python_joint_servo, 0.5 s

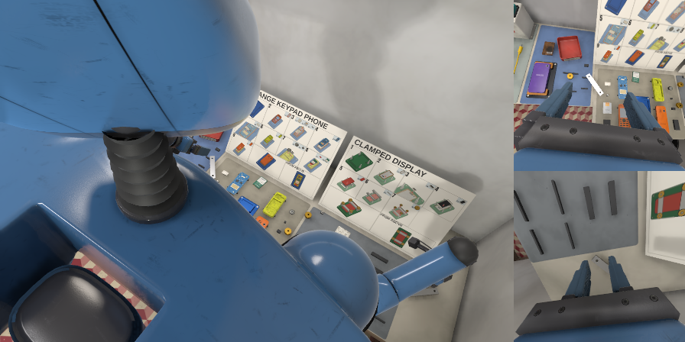R joints 34 28 76 2 -105 57, 514 -496 893, 0 4 -100, 100 0 0, 34. L joints 29 -5 138 22 -98 154, 452 329 1028, 64 -7 -77, -11 -99 0, 94. Torso joints 713. Base. Camera -91 -190 1879, 54 27 -80, 54 -84 8
right.servo_j([0.589, 0.493, 1.324, 0.039, -1.838, 0.990])
right.gripper.move(0.034)
left.servo_j([0.513, -0.091, 2.404, 0.390, -1.703, 2.694])
left.gripper.move(0.094)
torso.move(0.713)
base.move(0.000, 0.000, 0.000)

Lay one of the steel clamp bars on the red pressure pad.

right.servo_j([0.640, 0.598, 1.030, -0.001, -1.628, 0.251])
left.servo_j([0.516, -0.091, 2.403, 0.392, -1.703, 2.693])
